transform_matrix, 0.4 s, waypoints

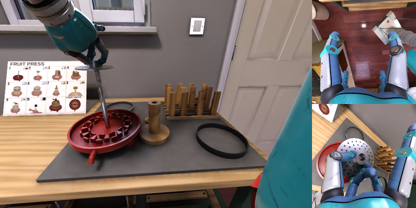R 490 -200 274, 49 -58 -65, -77 -63 -2, 24, tips 0 -31 122, 99 0 106, 0 6 120, 17 0 79. L 411 289 403, 0 0 -100, 0 -100 0, 126, tips 0 73 123, 73 0 123, 0 -73 123, -73 0 123. Base. Head -46 24. Camera 141 -66 298, 63 -66 -41, -72 -70 0
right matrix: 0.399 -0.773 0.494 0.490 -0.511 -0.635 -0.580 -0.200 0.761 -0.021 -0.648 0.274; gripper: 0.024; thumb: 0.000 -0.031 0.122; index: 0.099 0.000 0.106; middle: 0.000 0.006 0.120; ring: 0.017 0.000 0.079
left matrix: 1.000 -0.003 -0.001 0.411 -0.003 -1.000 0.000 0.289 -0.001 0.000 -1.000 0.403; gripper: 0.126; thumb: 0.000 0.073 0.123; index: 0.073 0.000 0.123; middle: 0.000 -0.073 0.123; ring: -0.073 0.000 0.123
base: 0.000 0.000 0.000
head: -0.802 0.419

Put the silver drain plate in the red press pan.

right matrix: 0.396 -0.772 0.497 0.491 -0.506 -0.635 -0.584 -0.200 0.766 -0.020 -0.642 0.195; gripper: 0.009; thumb: 0.000 -0.018 0.117; middle: 0.000 -0.010 0.110; ring: 0.017 0.000 0.080
left matrix: 1.000 -0.003 -0.001 0.411 -0.003 -1.000 -0.001 0.289 -0.001 0.001 -1.000 0.403
